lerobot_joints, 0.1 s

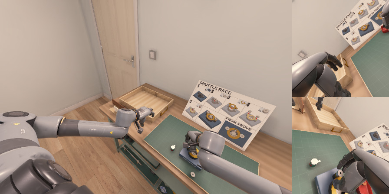R joints 57 45 -79 112 30 -62 68, 540 7 873, -2 -1 -100, 92 40 -2, 30, tips 17 24 123, 26 70 124, 6 70 124, -13 41 64. L joints 10 84 -42 125 2 -36 74, 549 280 925, 34 4 -94, -92 21 -33, 69, tips 16 -4 124, 27 -89 125, 6 -89 125, -13 -40 67. Torso joints 667. Camera 126 44 1439, 71 41 -57, 50 -87 0
{"right_j1.pos": 56.6, "right_j2.pos": 44.9, "right_j3.pos": -78.6, "right_j4.pos": 111.8, "right_j5.pos": 30.4, "right_j6.pos": -61.5, "right_j7.pos": 67.9, "right_grip.pos": 31, "right_thumb_x.pos": 17.0, "right_thumb_y.pos": 23.9, "right_thumb_z.pos": 123.1, "right_index_x.pos": 25.6, "right_index_y.pos": 69.9, "right_index_z.pos": 124.5, "right_middle_x.pos": 5.6, "right_middle_y.pos": 70.1, "right_middle_z.pos": 124.3, "right_ring_x.pos": -13.2, "right_ring_y.pos": 40.9, "right_ring_z.pos": 63.5, "left_j1.pos": 9.7, "left_j2.pos": 83.8, "left_j3.pos": -41.6, "left_j4.pos": 124.9, "left_j5.pos": 2.3, "left_j6.pos": -36.2, "left_j7.pos": 74.2, "left_grip.pos": 72, "left_thumb_x.pos": 16.4, "left_thumb_y.pos": -4.1, "left_thumb_z.pos": 123.6, "left_index_x.pos": 27.4, "left_index_y.pos": -89.3, "left_index_z.pos": 124.9, "left_middle_x.pos": 5.6, "left_middle_y.pos": -89.2, "left_middle_z.pos": 124.5, "left_ring_x.pos": -13.1, "left_ring_y.pos": -40.4, "left_ring_z.pos": 66.6, "t1.pos": 667.1}

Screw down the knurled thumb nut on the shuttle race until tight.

{"right_j1.pos": 59.3, "right_j2.pos": 48.8, "right_j3.pos": -80.0, "right_j4.pos": 111.3, "right_j5.pos": 40.5, "right_j6.pos": -48.4, "right_j7.pos": 48.7, "right_grip.pos": 31, "right_thumb_x.pos": 17.0, "right_thumb_y.pos": 23.7, "right_thumb_z.pos": 123.2, "right_index_x.pos": 26.0, "right_index_y.pos": 70.0, "right_index_z.pos": 124.5, "right_middle_x.pos": 5.6, "right_middle_y.pos": 69.7, "right_middle_z.pos": 124.3, "right_ring_x.pos": -13.3, "right_ring_y.pos": 40.4, "right_ring_z.pos": 66.8, "left_j1.pos": 9.7, "left_j2.pos": 83.8, "left_j3.pos": -41.6, "left_j4.pos": 124.8, "left_j5.pos": 2.4, "left_j6.pos": -36.2, "left_j7.pos": 74.2, "left_grip.pos": 72, "left_thumb_x.pos": 16.5, "left_thumb_y.pos": -4.2, "left_thumb_z.pos": 123.6, "left_index_x.pos": 27.7, "left_index_y.pos": -89.5, "left_index_z.pos": 124.9, "left_middle_x.pos": 5.6, "left_middle_y.pos": -89.4, "left_middle_z.pos": 124.6, "left_ring_x.pos": -13.2, "left_ring_y.pos": -40.6, "left_ring_z.pos": 66.2, "t1.pos": 667.1}
